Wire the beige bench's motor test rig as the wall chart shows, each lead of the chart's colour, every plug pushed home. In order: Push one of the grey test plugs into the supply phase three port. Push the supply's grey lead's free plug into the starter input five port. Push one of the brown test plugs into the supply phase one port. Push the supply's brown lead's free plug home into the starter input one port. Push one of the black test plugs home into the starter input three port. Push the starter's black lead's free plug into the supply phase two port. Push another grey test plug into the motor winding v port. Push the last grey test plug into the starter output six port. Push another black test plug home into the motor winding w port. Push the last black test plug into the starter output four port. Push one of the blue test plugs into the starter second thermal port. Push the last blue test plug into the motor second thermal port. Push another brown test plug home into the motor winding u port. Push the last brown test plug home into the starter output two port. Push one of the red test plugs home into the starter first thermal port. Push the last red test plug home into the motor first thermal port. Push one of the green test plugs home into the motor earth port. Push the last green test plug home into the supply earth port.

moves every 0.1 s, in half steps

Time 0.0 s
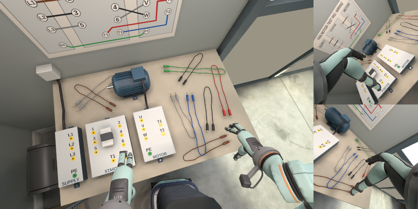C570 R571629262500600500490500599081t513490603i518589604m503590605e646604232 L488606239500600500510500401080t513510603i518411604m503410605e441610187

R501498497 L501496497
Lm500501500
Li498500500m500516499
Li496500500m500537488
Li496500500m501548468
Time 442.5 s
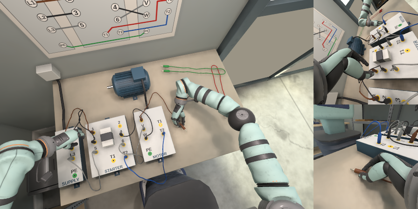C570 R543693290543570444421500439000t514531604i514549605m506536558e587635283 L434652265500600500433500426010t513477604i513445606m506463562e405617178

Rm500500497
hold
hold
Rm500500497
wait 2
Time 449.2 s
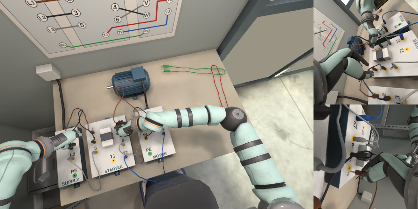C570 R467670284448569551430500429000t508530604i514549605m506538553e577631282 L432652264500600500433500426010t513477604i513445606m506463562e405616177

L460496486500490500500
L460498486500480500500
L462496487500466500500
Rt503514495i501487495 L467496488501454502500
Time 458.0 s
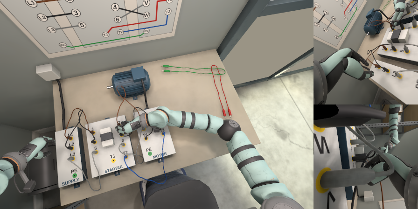C570 R467675284430566527435457437012t510522604i513558605m506536557e584654276 L410652258500600500477500403010t513477604i513445606m506463562e410597163

Rt503500500m500500505
Rt502500500m500501504
R506492498m500500502
R513480495m499500502
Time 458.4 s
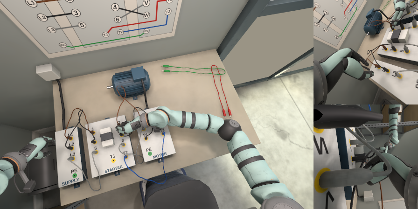C570 R468674284430566527435457437012t512522604i513557605m506536562e584653276 L410652258500600500477500403010t513477604i513445606m506463562e410597163

R516470491498500494500
R510470494494500479500
R505470496489500463500
R500470500486500454500
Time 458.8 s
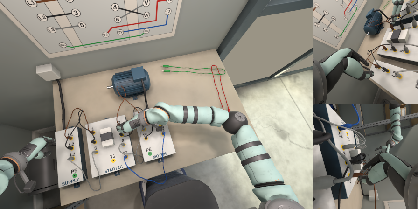C570 R470669283445580523427467440012t512522604i513557605m505536563e584640281 L410652258500600500477500403010t513477604i513445606m506463562e410597163

R497470499482500451500
R497472499481500449500
R496472502482502451500
R498470505481502454500
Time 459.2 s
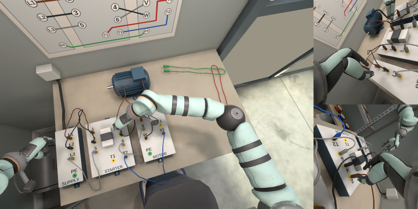C570 R470664284479597510418488443012t512522604i513557605m505536563e570623281 L410652258500600500478500403010t513477604i513445606m506463562e410597163

R497474510483500457500
R496482517487500469500
R497488519490500480500
R502492510
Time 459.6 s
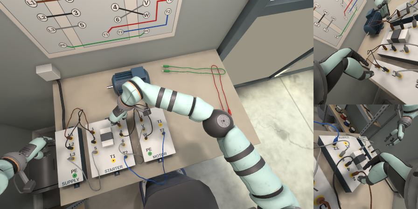C570 R469661287499600500417499444012t512522604i513557605m505536563e555616275 L410652258500600500478500403010t513477604i513445606m506463562e410597163

hold
hold
L503496497
hold
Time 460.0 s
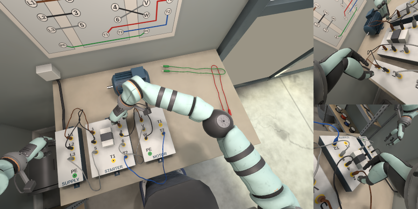C570 R469661287499600500417500444012t512522604i513557605m505536563e555615274 L410652258500600500477500403010t513477604i513445606m506463562e410597163

hold
hold
hold
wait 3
R506498498
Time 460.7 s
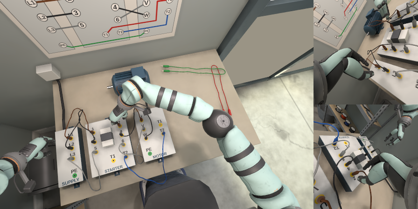C570 R469661287499600500417500444012t512522604i513557605m505536563e555615274 L410652258500600500477500403010t513477604i513445606m506463562e410597163

hold
hold
Ri500499500
Rt508504501i499505501m500500502
R503496497t530517495i500524500m499506522
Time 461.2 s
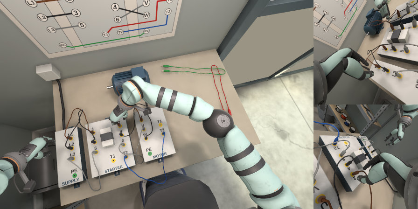C570 R470661287499600500417500444012t516523605i513560606m505536564e555615275 L410652258500600500477500403010t513477604i513445606m506463562e410597163

Rt542533484i501546490m498538542
Rt536547470i508552480m496576532
Rt509552462i509537481m496586503
Rt495538469i507520486m502557486
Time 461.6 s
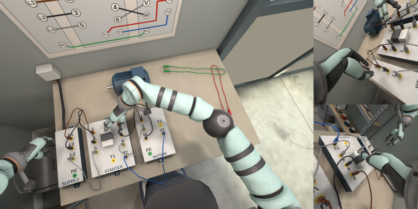C570 R469661287499600500417500444027t558574572i520613589m500613599e555615275 L410652258500600500477500403010t513477604i513445606m506463562e410597163

Rt494517485i504507494m503522487
Rt496503498i501492505
Rt501492509i499452514m501469514
Rt494484516i496423492m501425504
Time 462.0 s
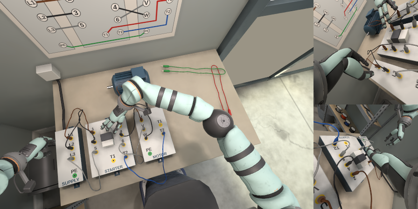C570 R469661287499600500417500444006t552580569i521590599m503608601e555615275 L410652258500600500477500403010t513477604i513445606m506463562e410597163

Rt484477518i496431462m501414468
Rt480479513m501440452
Rt484486507i499491473
Rt491492504
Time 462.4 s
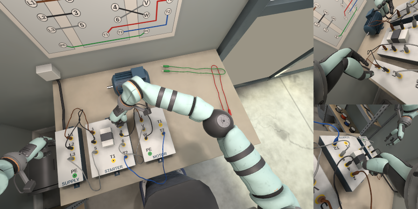C570 R469661287499600500417500444000t532558585i517535557m504533559e555615275 L410652258500600500477500403010t513477604i513445606m506463562e410597163

Rt496497501i500500495m500500494
Rt498497501i500501496m500501495
R503514497t499498499
R503536497
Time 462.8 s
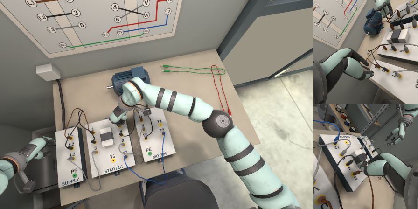C570 R469664287499600500417500444000t529555586i517535553m505534554e555616275 L410652258500600500477500403010t513477604i513445606m506463562e410597163

R503544497499502498500
R503544497
R504536498
R506530498
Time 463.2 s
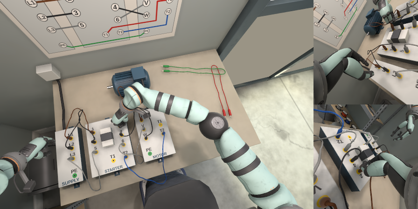C570 R469673287500600500417500445000t529555585i517535553m505533553e554622274 L410652258500600500477500403010t513477604i513445606m506463562e410597163

R505524496
R504518494
R504514494m500501501
R504514494
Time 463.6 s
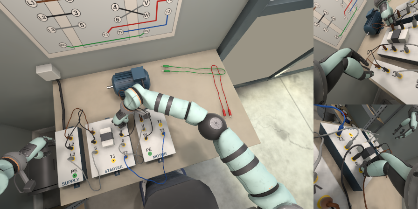C570 R469676287500600499417499445000t529555585i517535553m505534553e554624274 L410652258500600500477500403010t513477604i513445606m506463562e410597163

R504514494m500501501
R504516494
R505518496i500500501m499500501
R505522496
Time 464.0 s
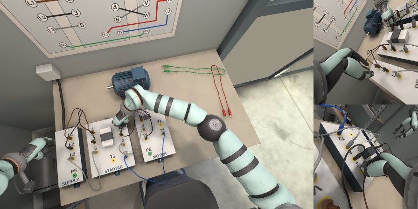C570 R469677287499600499417499445000t529555585i517535553m505534554e553625273 L410652257500600500477500403010t513477604i513445606m506463562e410597163

R506526498
R506528498
R506520498
Rm499499499
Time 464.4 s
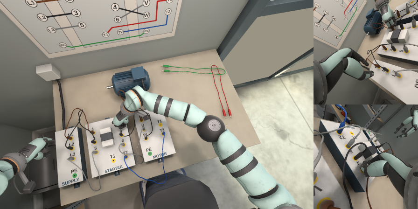C570 R469678287499600499417499445000t529555585i517535553m505534555e553626273 L410652257500600501478500403010t513477604i513445606m506463562e410597163

Ri501500501
hold
hold
Rm499499499
R508516499
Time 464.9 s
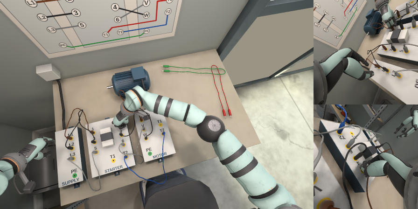C570 R469678287499600499417499445000t529555585i517535553m505534554e553626273 L410652257500600501477500403010t513477604i513445606m506463562e410598163

R508504499
R506490500m499499498
R506472498
R507454497
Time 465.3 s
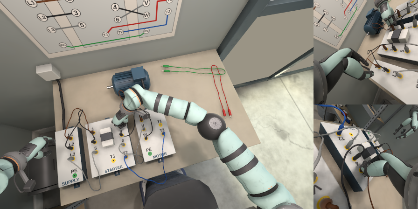C570 R469675287500600500417500445000t529555585i518535554m504533553e554624274 L410652258500600500477500403010t513477604i513445606m506463562e410597163

R507440495
R504440494m501500500
R503442497i500500499m501501501
R502454499
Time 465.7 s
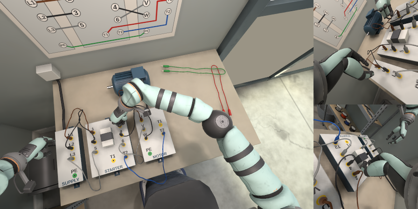C570 R470663287500600500417500445000t529555585i518535553m505534553e555617274 L410652258500600500477500403010t513477604i513445606m506463562e410597163

R501476497
hold
hold
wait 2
R504498498t500500501i500499502
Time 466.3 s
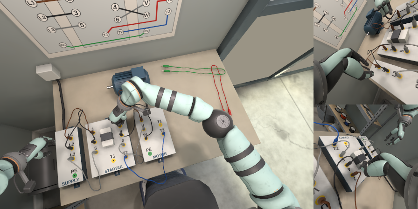C570 R469661287500600500417500444000t529555585i518535553m505534554e554615274 L410652258500600500477500403010t513477604i513445606m506463562e410597163

Rt499492508i500495517m500500501
Rt496474518i499506541m500501504
Rt488448519i498536550m500501506
Rt489447511i497554537m501501505
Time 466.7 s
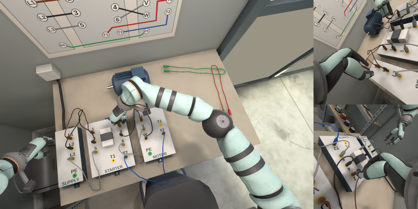C570 R469661287500600500417500444007t524522605i517548600m505535558e554615274 L410652258500600500477500403010t513477604i513445606m506463562e410597163

Rt487458502i496550514m501502506
Rt491477496
Rt494490497i498511497
hold
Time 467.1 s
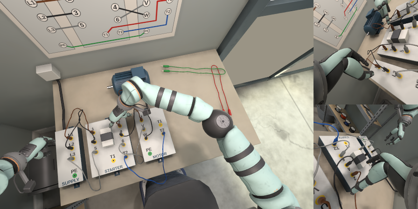C570 R469661287500600500417500444059t513490603i513587604m506536563e554615274 L410652258500600500477500403010t513477604i513445606m506463562e410597163

hold
hold
Rt500499500i500501500
hold
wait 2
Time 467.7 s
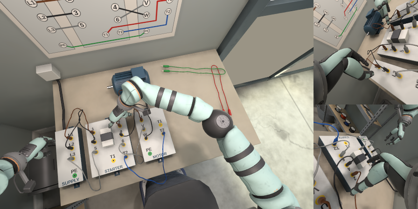C570 R469661287500600500417500444061t513489603i513589604m506537563e554615274 L410652258500600500477500403010t513477604i513445606m506463562e410597163

hold
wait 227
R520484501t500505501i500489502
R536472505t500511501i500483502
R551468509499502498500t500511501i500484501
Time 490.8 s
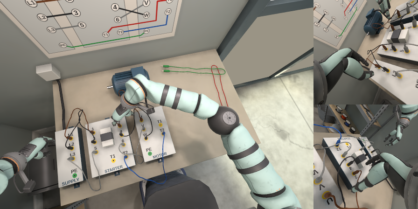C570 R474658288501600500417500445048t513496605i513577606m506537563e559613277 L410652258500600500477500403010t513477604i513445606m506463562e410597163

R564468513497502497500t500513500i500488500
R581474519491504495500t500512500i500489500
R597480521486508493500t500512500i500488500
R607484523486510493500t500512500i500488500
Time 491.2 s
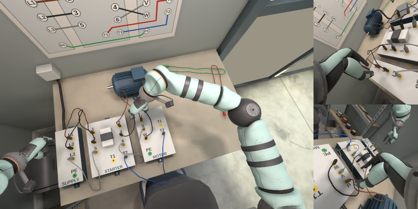C570 R492653292504600493414500449027t513510605i513563605m506537563e575610282 L410652258500600500477500403010t513477604i513445606m506463562e410597163

R610488526485510491500t500510500i500495500
R612492525484510492500t500509500i500495500
R612494525484510492500t500503500i500499500
R612496525483510490500t500505499i501490498m500500499
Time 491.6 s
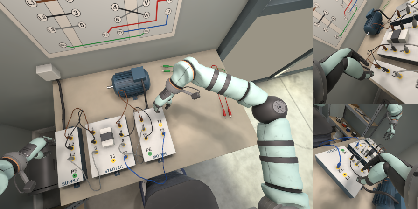C570 R517652298509598482410500456016t513519605i513558605m506537563e595609285 L410652258500600500477500403010t513477604i513445606m506463562e410597163

R610496526483510490500t500501500i500497500
R610496526481512490500t500503500i500499500
R612498525482512492500t501511498i501492498m500500499
R612500525482512492500t500501500i500501500m500500501
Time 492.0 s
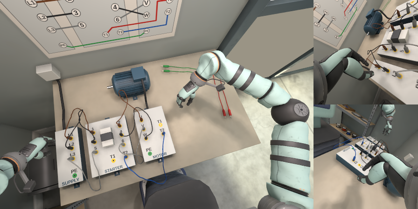C570 R541652304512594468407500464006t514525604i514551604m506537562e611609283 L410652258500600500477500403010t513477604i513445606m506463562e410597163

R613502527482512492500t500505499i500496499m499500500
R613504527480512493500t499497501i499505501m499500501
R610506526480512493500i499504501
R610508526482510492500
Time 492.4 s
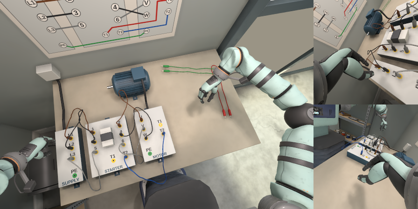C570 R565653309513588454404500473009t513524604i513554605m505537562e621609279 L410652258500600500477500403010t513477604i513445606m506463562e410597163

R610514526482510494500
R609520524482512494500
R607528523482510494500
R598546523483510496500
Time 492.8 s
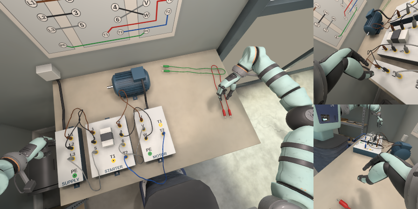C570 R588658315511580441402500481010t513523605i513555605m505537563e625612278 L410652258500600500477500403010t513477604i513445606m506463562e410597163

R584562520483510496500
R561570512486508497500
R542574502488506496500
R529572492490504497500e428586510
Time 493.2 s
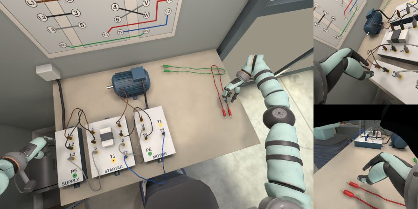C570 R601674317508573432401499488010t513523605i513555605m505537563e615625282 L410652258500600500477500403010t513477604i513445606m506463562e410597163

R515564485497504497500e453572502
R508552482499502498500e480554493
R508544477497500499500e504526494
R504530483e517502495
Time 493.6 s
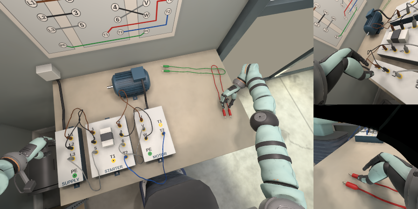C570 R603686314508571430401500489010t513523605i513555605m505537563e610637281 L410652258500600500478500403010t513477604i513445606m506463562e410597163

R501510491502500499500e512494497
Re502498499
hold
hold
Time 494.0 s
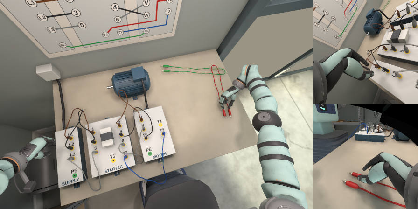C570 R603687314508572431401500489010t513523605i513555605m505537563e612636281 L410652258500600500477500403010t513477604i513445606m506463562e410597163

hold
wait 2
R499508487498500501500e510498498
R499520481e520498496
R499520483e517500495
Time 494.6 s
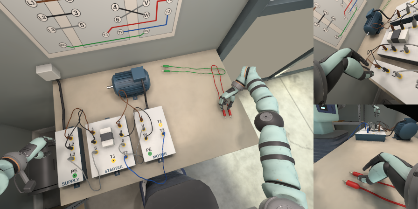C570 R603690312508571430401500489010t513523605i513555605m505537563e615635280 L410652258500600500477500403010t513477604i513445606m506463562e410597163

R500516485501502502500e511504495
R501514487e507506495
R502510488e504506498
R501504491500500500500
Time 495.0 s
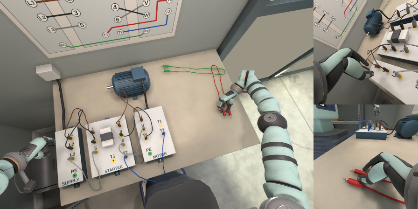C570 R603693310507571430401499490010t513523604i513555605m505537563e617636279 L410652258500600500477500403010t513477604i513445606m506463562e410597163

Rt499500500
R500500496
Rt499503500i500498500
Rt499505500i500495500
hold
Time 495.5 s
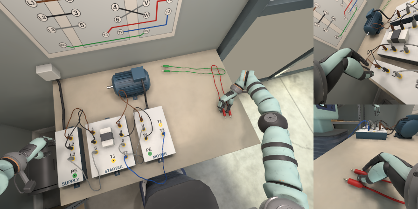C570 R602693310507571430401499490008t514525605i513554606m505537563e617635279 L410652258500600500477500403010t513477604i513445606m506463562e410597163

Rt499505500i500494500
Rt499505500i501494500
Rt499505500i501494500
Rt499506498i501493498
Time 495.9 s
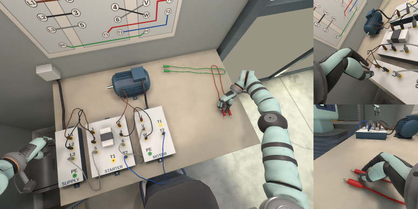C570 R602693310507571430401499490003t514528605i514550607m505537563e617635279 L410652258500600500477500403010t513477604i513445606m506463562e410597163

Rt501517493i503483492m501500498
Rt502527487i505473485m501500497
Rt502529485i505473484
Rt502529486i504473485m500500497
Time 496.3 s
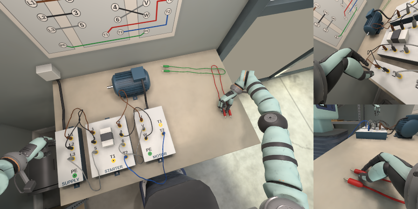C570 R603693310507571430401500490000t515529604i514548605m506537560e617635279 L410652258500600500477500403010t513477604i513445606m506463562e410597163

Rm500500497
hold
Rm500500497
hold
hold
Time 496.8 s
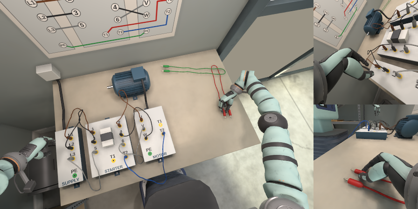C570 R603693310507571430401499490000t514529604i513548605m506537555e617635279 L410652258500600500477500403010t513477604i513445606m506463562e410597163

Rm500500498
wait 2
R500486496m500501498
R500472496
R498458496t502523490i504479490
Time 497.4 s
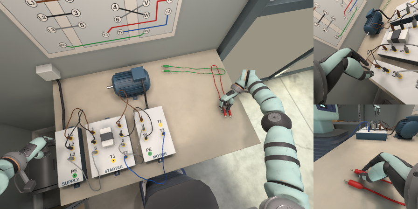C570 R602691310507571430401500490001t514529604i513548605m506538553e620632279 L410652258500600500477500403010t513477604i513445606m506463562e410597163

R498448494503498501500t501515495i503486495m500500499
R492436490509494501500t500514495i502487495
R484424487513492501500
R473408483519490503500t502517494i502483493
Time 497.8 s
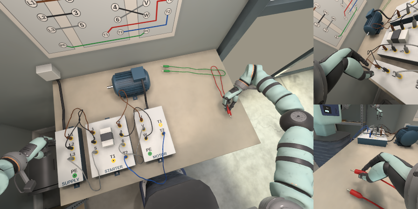C570 R601678309510575435401500486001t513529604i513549606m506538552e628619277 L410652258500600500477500403010t513477604i513445606m506463562e410597163

R461400479521486504500t503520492i504480491
R442412470524484505500t503522490i503478489
R423430460526484506500t504524489i502475487
R410448455527484508500t505527487i504473485
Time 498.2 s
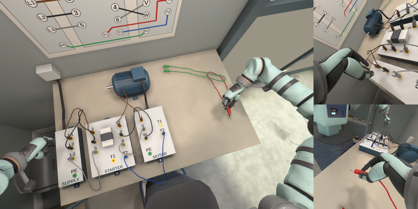C570 R588660303514586452403501474001t513530604i514548606m506538552e636605270 L410652258500600500477500403010t513477604i513445606m506463562e410597163

R404462451526482511500t505528486i505472484
R402472450526482511500i506472485
R399480448527482513500
R399484448528482515500e477486512
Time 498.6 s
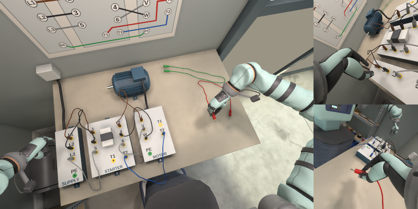C570 R566654293512595473408501461000t513530604i513548606m506538552e636600270 L410652258500600500477500403010t513477604i513445606m506463562e410597163

R401488448528482515500
R401492448528482516500
R399496448527480517500
R402496450527480517500
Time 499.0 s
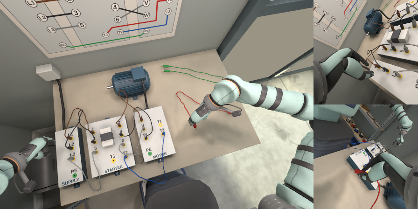C570 R544652283504600495414500448000t514530604i513549606m506538552e628598274 L410652258500600500477500403010t513477604i513445606m506463562e410597163

R402498450527480519500
R402498450526480522500
R402500450524480522500
R402502450524480522500e427494521
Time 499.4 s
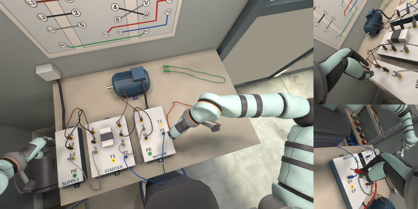C570 R521652272489598514423500436000t514530604i513549606m506538552e615597279 L410652258500600500477500403010t513477604i513445606m506463562e410597163

R402500450524482522500
R402502451522482523500
R402502451521480524500
R402504451521482524500
